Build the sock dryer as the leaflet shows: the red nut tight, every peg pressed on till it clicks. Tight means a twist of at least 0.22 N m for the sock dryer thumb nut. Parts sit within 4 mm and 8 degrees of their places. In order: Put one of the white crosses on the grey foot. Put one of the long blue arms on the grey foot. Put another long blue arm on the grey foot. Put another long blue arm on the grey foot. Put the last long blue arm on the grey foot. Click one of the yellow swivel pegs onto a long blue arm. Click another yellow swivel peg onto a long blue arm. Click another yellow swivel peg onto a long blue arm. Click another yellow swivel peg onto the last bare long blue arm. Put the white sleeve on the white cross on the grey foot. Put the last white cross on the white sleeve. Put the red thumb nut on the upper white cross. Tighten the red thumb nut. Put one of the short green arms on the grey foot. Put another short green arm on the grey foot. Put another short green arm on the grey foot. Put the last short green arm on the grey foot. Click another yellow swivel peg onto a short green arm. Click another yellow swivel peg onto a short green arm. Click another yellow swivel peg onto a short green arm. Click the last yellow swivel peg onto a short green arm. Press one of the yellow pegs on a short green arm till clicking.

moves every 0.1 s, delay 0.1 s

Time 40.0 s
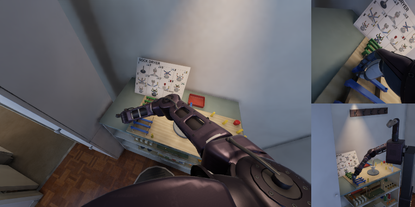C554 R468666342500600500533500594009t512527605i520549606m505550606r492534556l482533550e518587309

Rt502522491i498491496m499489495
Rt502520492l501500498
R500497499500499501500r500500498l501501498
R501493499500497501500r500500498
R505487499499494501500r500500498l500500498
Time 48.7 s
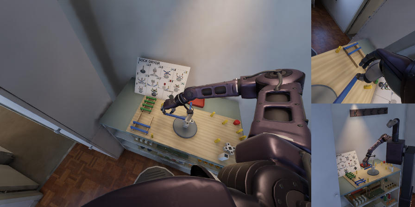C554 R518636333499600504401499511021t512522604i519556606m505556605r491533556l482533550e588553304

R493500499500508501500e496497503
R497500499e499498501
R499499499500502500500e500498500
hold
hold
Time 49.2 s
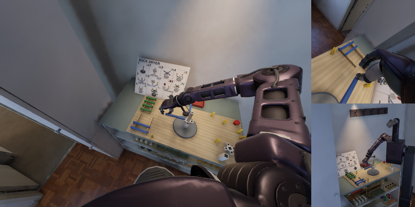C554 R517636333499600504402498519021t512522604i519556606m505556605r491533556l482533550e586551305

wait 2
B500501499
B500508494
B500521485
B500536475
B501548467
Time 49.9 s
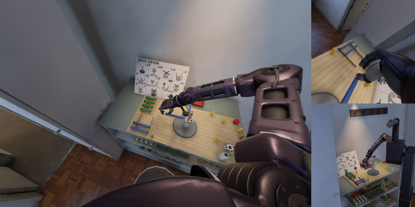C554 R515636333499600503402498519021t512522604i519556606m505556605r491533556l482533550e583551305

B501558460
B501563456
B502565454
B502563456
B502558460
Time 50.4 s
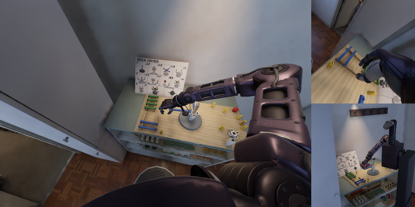C554 R517636333499600504402498519021t512522604i519556606m505556605r491533556l482533550e585551304

B501549465
B501537473
B500524483
hold
hold
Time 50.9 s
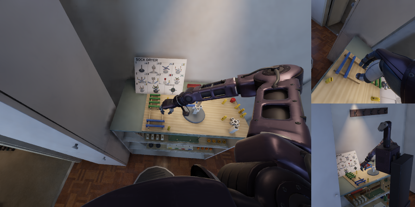C554 R518636333499600504402499519021t512522604i519556606m505556605r491533556l482533550e588551306

hold
hold
hold
hold
hold
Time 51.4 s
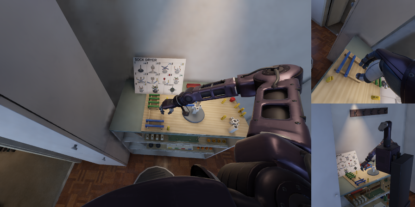C554 R517636333499600504402498519021t512522604i519556606m505556605r491533556l482533550e586551305

hold
R500500499
hold
hold
R497500499500502500500
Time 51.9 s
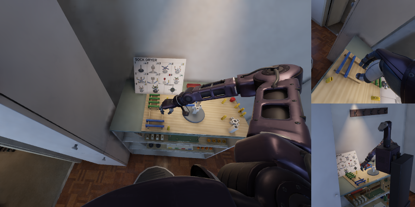C554 R517636333499600504402498519021t512522604i519556606m505556605r491533556l482533550e586551305

R495501499500505500500e498499503
R491502499500510500500
R487504499499516499500
R484506500499521500500
R481508502500527500500
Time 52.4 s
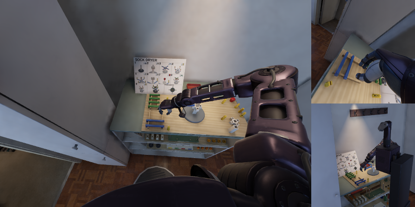C554 R513637333500600502406499535021t512522604i519556606m505556605r491533556l482533550e586558305

R478509503500532500500
R475511504500535500500
R474514503500535501500
R474517503500535501500e469537506
R475520502500535500500e462533508
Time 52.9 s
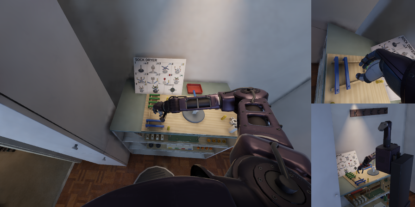C554 R502643335501600501438500579021t512522604i519556606m505556605r491533556l482533550e578578306

R475522502500535500500e457530508
R475523501500535500500e454530505
R477523501500531500500e456528501
R480520500500526500500e461523499
R485515499500519500500e469509503
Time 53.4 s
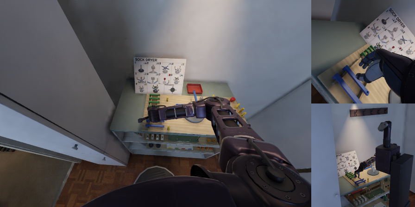C554 R490655336500600500495500600021t512522604i519556606m505556605r491533556l482533550e557592307

R491509499500512500500e478497507
R496504500e488494506
Re495497503
hold
hold
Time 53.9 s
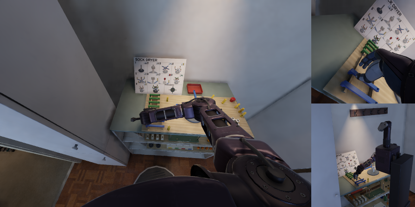C554 R488657336500600500506500600021t512522604i519556606m505556605r491533556l482533550e551591309

hold
R499502499
R499505500501500500500
R499511500
R499515499
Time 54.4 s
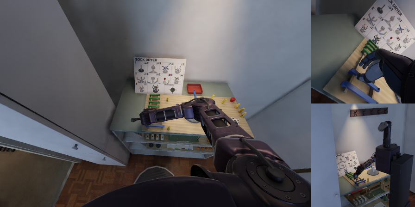C554 R488660337500600500506500600021t512522604i519556606m505556605r491533556l482533550e551592309

R499516499
R500515499
R499510499
R499506499
hold
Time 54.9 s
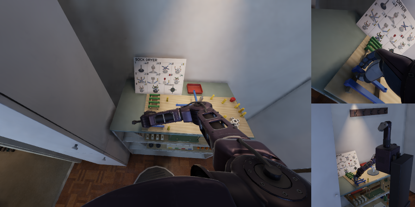C554 R488666337500600500506500600021t512522604i519556606m505556605r491533556l482533550e549595307

hold
hold
Rt500505500i501493500m500495500
hold
Rt500505500i500493499m500495500
Rt500505500i500492499m500495500
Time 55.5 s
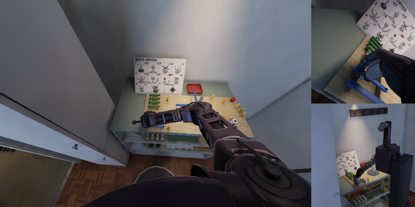C554 R488666337500600500505500600011t512526605i520549606m505551605r491533556l482533550e549595307

Rt500500499i500497500m500495500
Ri499499500m500494500
Rt501507498i499497498m500498498r500500499
Rt502516496i498493497m500497497r500500498l500500498
Rt502523493i498490496m500494496r500500497
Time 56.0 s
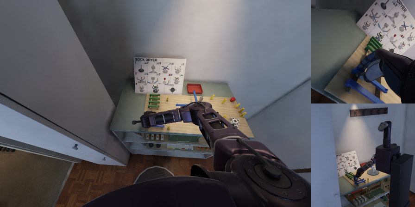C554 R488666337500600500505500600008t512527604i520547605m505548605r491533555l482533549e549595307

Rm500492496l501500498
Ri498489496r500500498l501500498
R499499499t502519493m499491496r500500498
R500495499500501499500r500500498l500500498
R501489499r500500498l500500498
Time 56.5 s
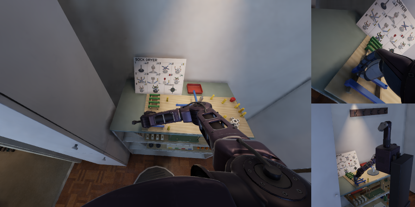C554 R488665336500600500506500600006t512529604i521547606m505549605r492533552l482533546e549595307

R505481500500503500500e506489506
R511474501500507500500t503519493m499490495r500500498l500501498e505469518
R523469502500513499500e498442530
R534467503501518498500e495429531
R546468506501524498500r500501499l500501499e498430523
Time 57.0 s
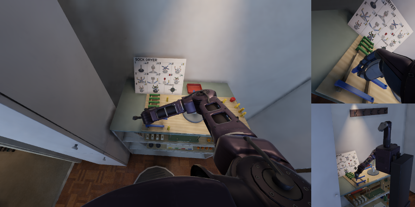C554 R499652338501600501525498597006t512529604i521547606m504549605r492533549l482534544e550576316

R552472506500528498500e505441513
R556473506499530497500e509448507
R556473505499530497500e513456502
R556473506500530497500t504519492r500501499
R555473506500530497500e523468494
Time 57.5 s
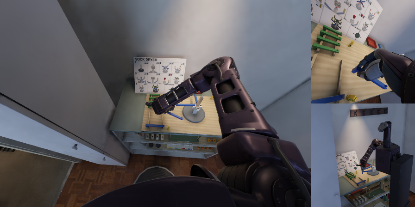C554 R524639341504600500565497576006t512529604i521547606m504549605r492534548l482535543e557551319

R555474506499530497500e524469492
R555474506499531497500e522469491
R554474506499530498500e524476489
R555475506499530498500e523478488
R553481506499529498500t503519493i497488495r500501499e522485488
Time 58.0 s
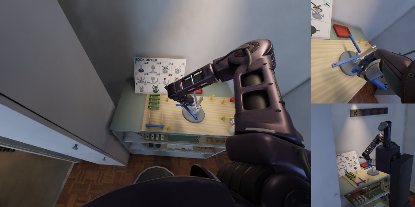C554 R553626345506600496595496530006t512529604i521547606m504549605r492535548l482535543e569539314

R550490506499527498500e519494490
R542504505499523498500e513507495
R534517503499518498500
R524528502499513499500
R515531501500508499500
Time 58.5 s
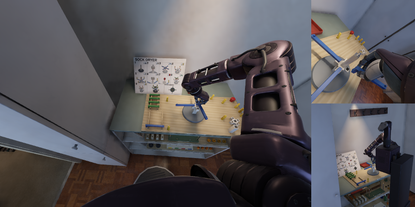C554 R571633347505600492600494498006t512528604i522546605m504548605r492536547l482535543e574542312

R508526500500504499500
R503516499500502499500
R501507499
hold
R499499499501500500500
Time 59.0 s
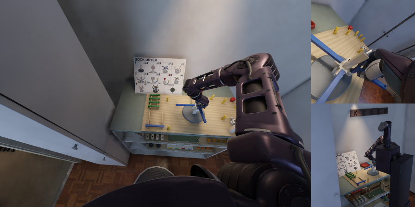C554 R573639347506599492600493495006t512528604i522546605m504548605r492536547l482535543e573549313

hold
R499499499
R499499499500501500500
R499499499500502500500
R499499499501504500500
R500500499502506500500
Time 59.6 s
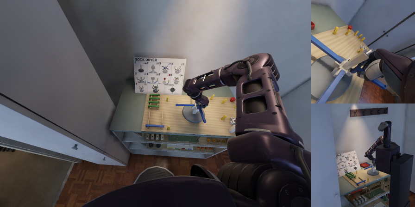C554 R573639347506600492600493493006t512528604i522546605m504548605r492536547l482535543e573549313

R500501499502506499500
R500502499501505499500
R499503499500503499500
R499505499500502500500t504520493i495488495
R499505499
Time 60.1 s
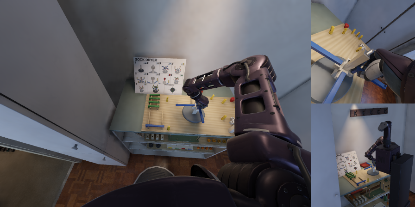C554 R573641347506600493599493484006t512528604i521547606m504548605r492536547l482535543e572551314

R499505498
R499505498
R499506498
R499506499
R499506499e497503501
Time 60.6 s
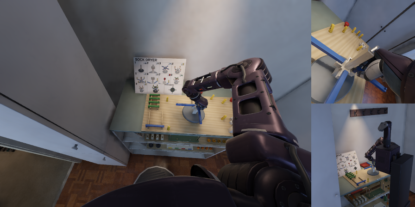C554 R573643347506600493598493484007t512528605i518547606m504548605r492536547l482535543e571553314

R500505499e496503502
R500503498
R500502498
hold
hold
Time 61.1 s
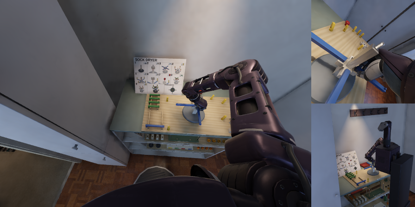C554 R574646347506600494598493484007t512528605i518547606m504548605r492536547l482535543e570554314

R499499499i499488495m500492496
hold
Rt502515495i499491497m500494497
Rt501505499i499497499m500498499
Rt500499500i499501500m500501500
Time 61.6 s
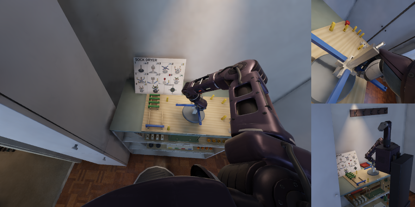C554 R573646347506600494598493484007t512528605i520547606m504548605r492536547l482535543e570554315

Rt500497500i499503500m500503500
Rt500495500i499505500m500505500
Rt501494500i500509500m500507500r500500503l500499501
Rt501497500i501506500m501505500r500499503l500498505
Rt501500500r500498506l500499503
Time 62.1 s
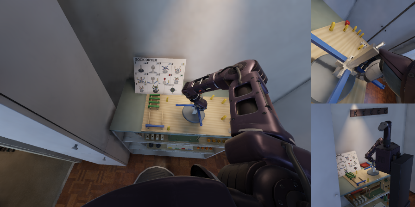C554 R573646347506600493598493484022t512521605i519556606m505556605r492535549l482534545e570554315

Rr500499504
Rl500500501
R499498499r500500502
R497493498500499500500
R495486497500497500500r500500502l501500501
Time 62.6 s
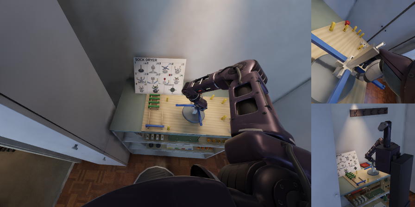C554 R573646347506600493598493484021t513522605i520556606m505556605r492534554l482533547e570553314

R490474496501495501500l501500503
R485464495501492501500l501499502
R477460494501488502500l500500501e505467495
R470466492500484502500l500500501
R461482490500479503500
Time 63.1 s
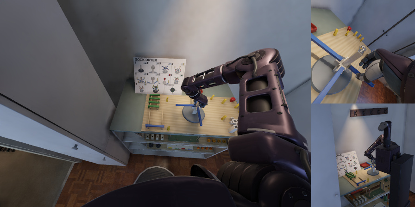C554 R566631346504600496600495498021t513522605i520556606m505556605r492534555l482533549e573540313

R454498488500475504500
R449512487499472504500
R446520486499470504500e474509512
R444523486499470504500e468512513
R443524486499469504500e467514512
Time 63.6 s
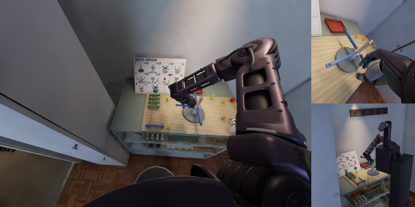C554 R540635339500600496588502547021t513522605i520556606m505556605r492534555l482533550e562541317

R444523486499470503500e464516511
R444523485500469503500e462517509
R444523486500469502500e467524507
R445524486501469501500
R445523486502470501500
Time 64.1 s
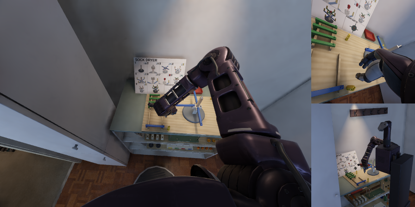C554 R515646333499600494556505583021t513522605i520556606m505556605r492534555l482533550e545552321

R446523486503471501500e469529499
R448521486503472501500e479533497
R455518488503475500500e487534495
R469512492503482500500e493526495
R481508495502489501500e496517496
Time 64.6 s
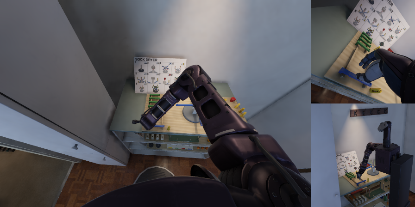C554 R490656327501600499510501599021t513522605i520556606m505556605r492534555l482533550e534566319

R491504498501495501500
hold
hold
hold
hold
R500503499
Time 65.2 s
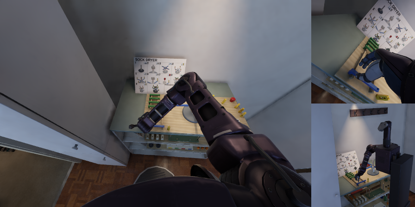C554 R487657326500600500506500600021t513522605i520556606m505556605r492534555l482533550e533568319

R500506500e505510498
R500511500501500500500e508518496
R501515500e510524494
R501517499e507523493
R500515499e505518494
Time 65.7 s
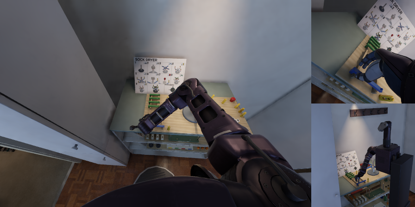C554 R488664327500600500506500600021t513522605i520556606m505556605r492534555l482533550e537576317

R499510499
R499506499
hold
R499500499500501500500
hold
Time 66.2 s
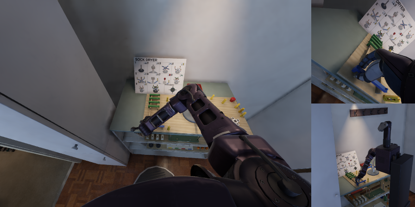C554 R488666327500600500506500600021t513522605i520556606m505556605r492534555l482533550e537579316

Rt500506500i500493500m500495500
hold
Rt500506499i500493499m500495500
Rt500506499i500493499m500495500
Rt500501500i500498500m500495500
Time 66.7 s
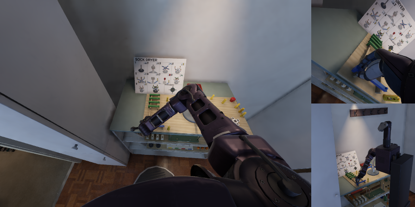C554 R488666327500600500507500600009t513528605i520549606m505551605r492534555l482533550e537579316

Rt500502499i500498499m500499499
Rt501510497i499496498m500497498r500500499l500500499
Rt502518494i498492497m499495497r500500497l500500498
Rt502521492i498490496m499492496
Rt502519492l501500498
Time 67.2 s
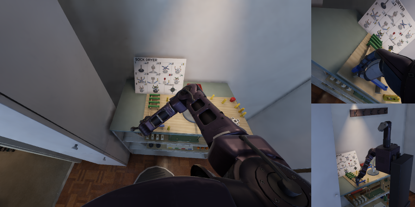C554 R488666327500600500507500600007t513529604i520548605m505550605r492534553l482533548e537579316

Ri498489496m500491496r500500498l501500498
Rr500500498
Rr500500498l500500498
hold
Rr499500498l500500498
R499499499
R499495499
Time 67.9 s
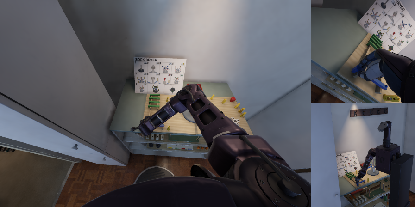C554 R488666327500600500507500600007t513529604i520548606m506549605r492534549l482533545e537579316

R499488499r500501498l500501499
R500477499
R500467499
R500456500e506468509
R502448501r500501499l500501499e501451511
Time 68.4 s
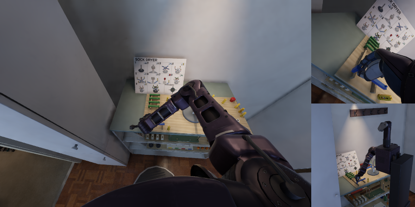C554 R488656327500600500507500600007t513529604i520548606m506550605r492535548l482534544e540571318

R510448503e502439510
R520453505500500499500e512444506
R532462508e530456500
R542469511500500499500e543466495
R549474513500500498500e552474490
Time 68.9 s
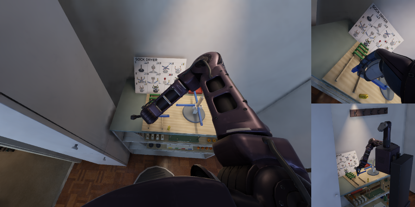C554 R498633330500600501506499600006t512530604i520548606m506550605r492535547l482535543e550547320

R553476515e560479484
R554478515500500498500e561483478
R553479515e564492471
R553479514501500498500t503518494r500501500e568504463
R554478514e566512456
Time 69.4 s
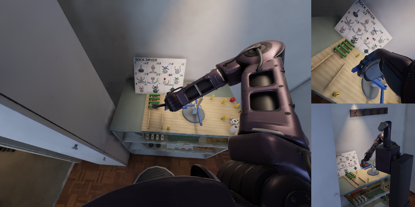C554 R526621338502600501506499600007t512529604i520548606m506550605r492536547l482535543e581541308

R555478515e559514452
R555478516500500498500e549514452
R554478515e541512453
R554479515501500498500
R554480515t503519493
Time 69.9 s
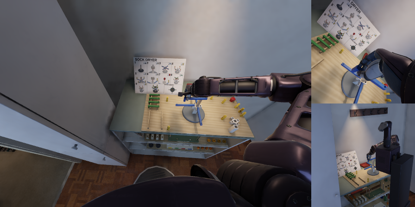C554 R551611346504600501506499600007t513529605i520548606m506549605r492536547l482535543e604547285

R552485515501500498500
R549494514
R543507513
R533524510
R524538507501501498500
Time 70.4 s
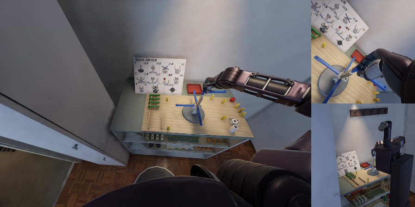C554 R576609353506600502506498600007t513529605i520548606m506549605r492536547l482535543e610550275

R514550504
R507554502
R502550500500500500500
R499542499
R498529499
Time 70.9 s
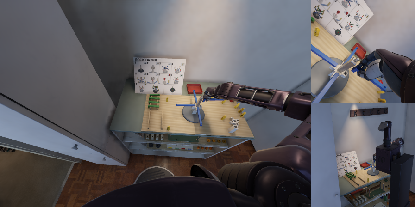C554 R582633355507600502507497600007t513529605i520548606m506549605r492536547l482535543e607555281

R498518499
R499508499
hold
hold
hold
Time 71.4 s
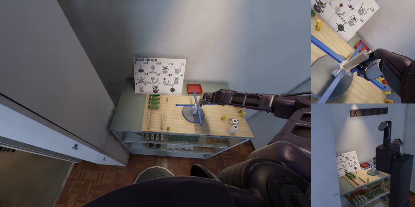C554 R582640355507600502507497600007t513529605i520548606m506549605r492536547l482535543e606557283

hold
hold
R498499500
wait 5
R499500499500501500500
R499500500500502500500
R499501500500503499500
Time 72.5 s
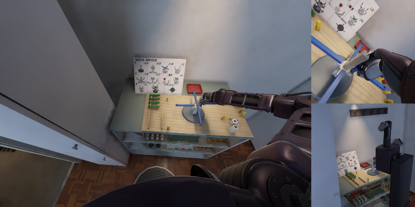C554 R582640355507600502508497600007t513529605i520548606m506549605r492536547l482535543e605557284

R500502500
R499504499
R499505500
R499506499
R499506499
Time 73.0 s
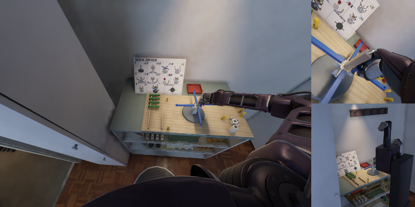C554 R582642355508600502510497599007t513529605i520548606m506549605r492536547l482535543e605558285

R499506499
R499505500
R499505500
R499505499
R499504499
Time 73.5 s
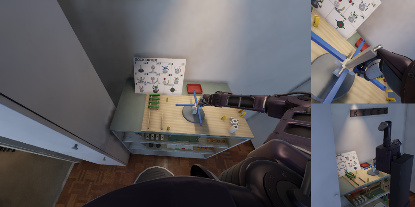C554 R582645355508600502510497599007t513529605i520548606m506549605r492536547l482535543e604559286

R499503499
hold
hold
hold
Rt502510497i499494498m500496498
Rt499500500i500499500m500499500
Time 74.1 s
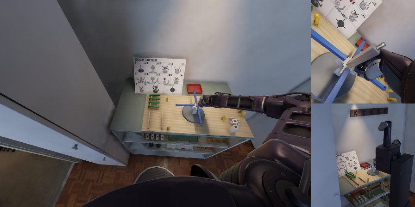C554 R582646355508600502510497599007t513529605i520548606m506549605r492536547l482535543e603560286

Rt500498500i500502500m500502500
Rt500496500i500504500m500504500
Rt500495499i500508499m500507499r500500501l500500501
Rm500505500r500497503l500500503
Ri500504500r500499504l500499503
